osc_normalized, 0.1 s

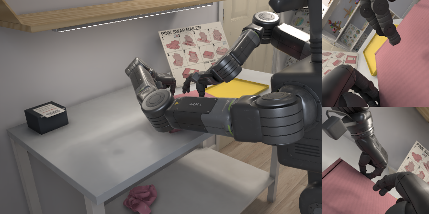R 498 -18 109, 32 -9 -94, 91 -26 33, 78, tips 15 4 126, 24 97 126, 7 97 126, -10 40 66, -21 39 60. L 652 -42 65, 20 -31 -93, 21 94 -27, 0, tips 15 -42 124, 24 -50 125, 6 -50 125, -10 -41 60, -22 -40 54. Base. Camera -207 835 549, 66 -64 -39, -71 -70 -5

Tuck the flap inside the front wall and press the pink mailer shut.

[-0.058, 0.024, -0.004, -0.021, -0.064, 0.004, -1.00, 0.000, -0.019, -0.008, 0.000, 0.006, -0.003, 0.000, 0.000, 0.000, 0.000, 0.000, 0.000, 0.000, 0.000, 0.000, -0.004, 0.002, 0.003, 0.000, 0.000, 0.000, 1.00, 0.000, 0.000, 0.000, 0.000, 0.000, 0.000, 0.000, 0.000, 0.000, 0.000, 0.000, 0.000, 0.000, 0.000, 0.000, 0.000, 0.000, 0.000]
